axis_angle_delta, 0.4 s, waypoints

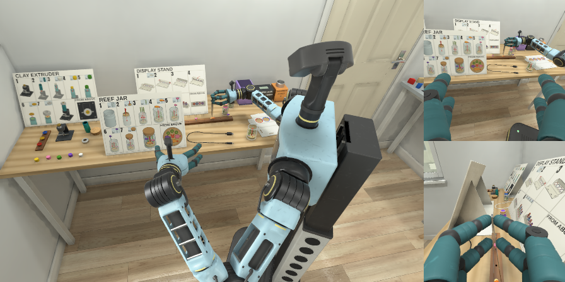R 509 -484 1002, 86 50 -11, 50 -86 -4, 0, tips 18 -10 131, 19 6 130, -19 10 131, -19 -10 131. L 411 175 1218, 26 -89 -38, -94 -32 10, 112, tips 19 66 131, 19 -66 131, -19 -66 131, -19 66 131. Base. Camera 149 661 1771, 22 -70 -68, -95 -32 3

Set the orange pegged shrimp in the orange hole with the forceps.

right position: -0.2 0.2 -1.9; rotation: 0.48 -0.86 -0.17 0.4; gripper: 0.0; thumb: 0.0 0.1 -0.1; index: 0.0 -0.1 0.0; middle: 0.0 -0.2 -0.1; ring: 0.0 0.2 -0.1
left position: 0.0 0.0 0.0; rotation: -0.56 -0.82 -0.08 0.1
base: 0.0 0.0 0.0
